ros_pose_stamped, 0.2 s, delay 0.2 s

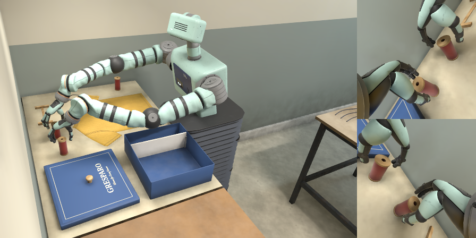R 749 -62 79, 0 1 -100, 97 25 0, 59, tips 13 4 105, 18 76 105, 4 75 105. L 740 62 78, 0 0 -100, -97 26 0, 52, tips 13 -7 105, 18 -72 105, 4 -72 105. Base. Camera 846 1207 923, -43 -72 -55, -88 46 8
right_pose: {position: {x: 0.7488, y: -0.0623, z: 0.0792}, orientation: {x: -0.613, y: -0.790, z: -0.002, w: 0.003}}
right_gripper: {position: 0.0586}
right_thumb: {thumb_x: 0.0127, thumb_y: 0.0039, thumb_z: 0.1046}
right_index: {index_x: 0.0177, index_y: 0.0755, index_z: 0.1054}
right_middle: {middle_x: 0.0037, middle_y: 0.0746, middle_z: 0.1052}
left_pose: {position: {x: 0.7403, y: 0.0623, z: 0.0784}, orientation: {x: -0.607, y: 0.794, z: 0.000, w: 0.002}}
left_gripper: {position: 0.0523}
left_thumb: {thumb_x: 0.0128, thumb_y: -0.0070, thumb_z: 0.1046}
left_index: {index_x: 0.0177, index_y: -0.0717, index_z: 0.1052}
left_middle: {middle_x: 0.0035, middle_y: -0.0721, middle_z: 0.1052}
base: {forward: 0.0000, left: 0.0000, turn_left: 0.000}

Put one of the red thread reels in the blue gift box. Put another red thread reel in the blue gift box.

right_pose: {position: {x: 0.7497, y: -0.0629, z: 0.0710}, orientation: {x: -0.613, y: -0.790, z: -0.002, w: 0.003}}
right_gripper: {position: 0.0514}
right_thumb: {thumb_x: 0.0127, thumb_y: 0.0055, thumb_z: 0.1047}
right_index: {index_x: 0.0177, index_y: 0.0719, index_z: 0.1056}
right_middle: {middle_x: 0.0037, middle_y: 0.0723, middle_z: 0.1053}
left_pose: {position: {x: 0.7407, y: 0.0624, z: 0.0714}, orientation: {x: -0.607, y: 0.795, z: 0.000, w: 0.002}}
left_gripper: {position: 0.0541}
left_thumb: {thumb_x: 0.0127, thumb_y: -0.0058, thumb_z: 0.1038}
left_index: {index_x: 0.0178, index_y: -0.0733, index_z: 0.1055}
left_middle: {middle_x: 0.0035, middle_y: -0.0731, middle_z: 0.1052}
base: {forward: 0.0001, left: 0.0002, turn_left: 0.000}
